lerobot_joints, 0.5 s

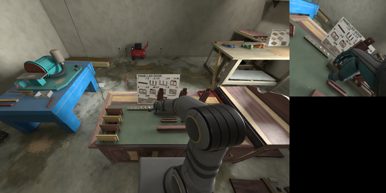R joints -14 9 -5 129 -1 5 12, 470 82 213, 0 10 -99, 100 0 0, 40, tips 13 13 105, 20 65 106, 5 66 105. Torso joints 581. Base. Head 0 45. Camera 21 162 806, 71 0 -71, 0 -100 0
{"j1.pos": -14.1, "j2.pos": 8.8, "j3.pos": -5.3, "j4.pos": 129.0, "j5.pos": -0.7, "j6.pos": 4.9, "j7.pos": 11.9, "grip.pos": 49, "thumb_x.pos": 12.7, "thumb_y.pos": 13.1, "thumb_z.pos": 104.7, "index_x.pos": 20.2, "index_y.pos": 65.1, "index_z.pos": 105.6, "middle_x.pos": 4.9, "middle_y.pos": 65.5, "middle_z.pos": 105.1, "t1.pos": 581.2, "forward.pos": 0.0, "left.pos": 0.0, "turn_left.pos": 0.0, "pan.pos": 0.1, "tilt.pos": 45.0}

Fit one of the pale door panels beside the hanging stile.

{"j1.pos": -13.6, "j2.pos": 8.8, "j3.pos": -4.7, "j4.pos": 129.0, "j5.pos": -0.5, "j6.pos": 4.8, "j7.pos": 11.4, "grip.pos": 49, "thumb_x.pos": 12.7, "thumb_y.pos": 12.3, "thumb_z.pos": 104.7, "index_x.pos": 20.2, "index_y.pos": 65.1, "index_z.pos": 105.6, "middle_x.pos": 4.9, "middle_y.pos": 65.5, "middle_z.pos": 105.1, "t1.pos": 581.2, "forward.pos": 0.0, "left.pos": 10.6, "turn_left.pos": 0.0, "pan.pos": 0.1, "tilt.pos": 45.0}
